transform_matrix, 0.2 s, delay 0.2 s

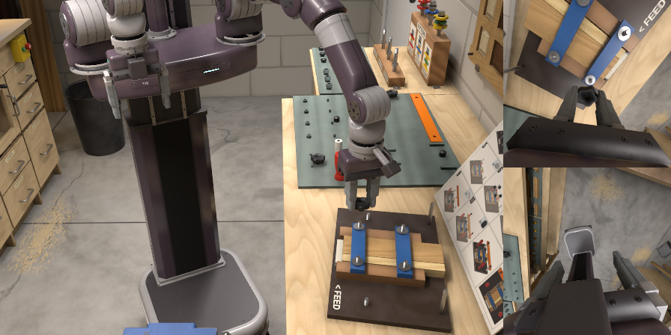R 322 -139 1162, 0 0 -100, 0 -100 0, 94. L 586 239 967, 0 0 -100, -19 -98 0, 35. Base. Camera 1322 -286 1630, -78 30 -54, 39 92 -4
right matrix: 1.000 0.000 -0.001 0.322 0.000 -1.000 -0.001 -0.139 -0.001 0.001 -1.000 1.162; gripper: 0.094
left matrix: 0.983 -0.186 -0.002 0.586 -0.186 -0.983 0.004 0.239 -0.002 -0.003 -1.000 0.967; gripper: 0.035
base: 0.000 0.000 0.000

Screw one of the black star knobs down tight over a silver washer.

right matrix: 1.000 0.000 -0.001 0.321 0.000 -1.000 -0.001 -0.139 -0.001 0.001 -1.000 1.162
left matrix: 0.981 -0.193 0.004 0.597 -0.193 -0.981 -0.002 0.230 0.004 0.001 -1.000 0.955; gripper: 0.025
